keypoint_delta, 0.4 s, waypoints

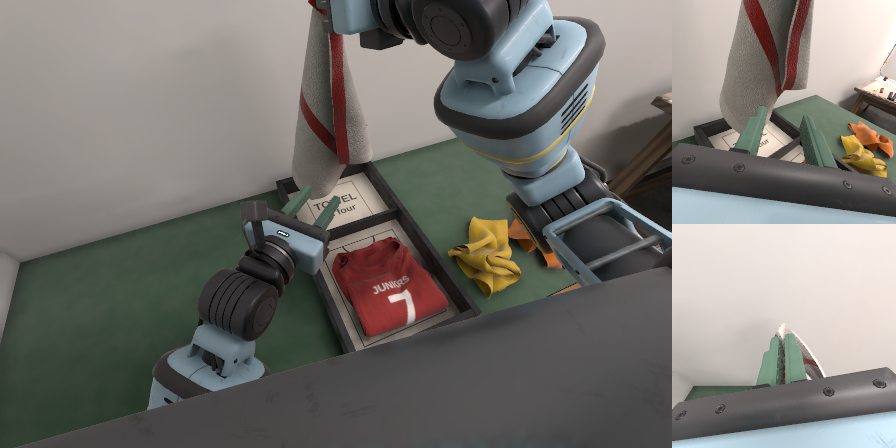R -8 122 435, -52 25 81, 84 0 54, 5. L -27 371 339, 43 10 90, 90 1 -43, 41. Base. Head -15 52. Camera 1398, 0 79 61, 100 0 0

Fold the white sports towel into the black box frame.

R500500500504500502496500497 L500500500 B500500500
